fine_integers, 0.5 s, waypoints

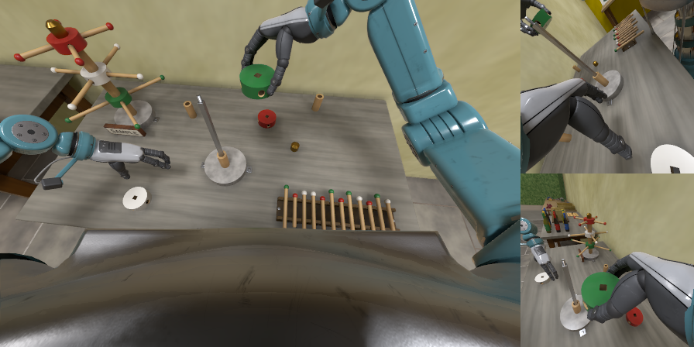R 472 6 339, -37 43 -82, 77 63 -2, 70, tips 15 3 125, 21 88 126, 4 89 125. L 346 341 131, 0 0 -100, -33 94 0, 96, tips 15 12 123, 21 -106 124, 4 -106 125. Base. Head 0 65. Camera 122 0 598, 42 0 -91, 1 -100 0
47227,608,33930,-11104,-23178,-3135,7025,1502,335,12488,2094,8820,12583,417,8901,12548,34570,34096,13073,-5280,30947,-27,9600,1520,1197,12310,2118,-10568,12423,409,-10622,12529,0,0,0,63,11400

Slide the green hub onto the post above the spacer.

43622,9566,37870,-6546,-24434,-1991,5499,1733,2839,12387,2072,7226,12481,415,7955,12451,34567,34097,13076,-5280,30946,-40,9600,1520,1197,12310,2117,-10568,12423,409,-10622,12529,0,0,0,63,11400
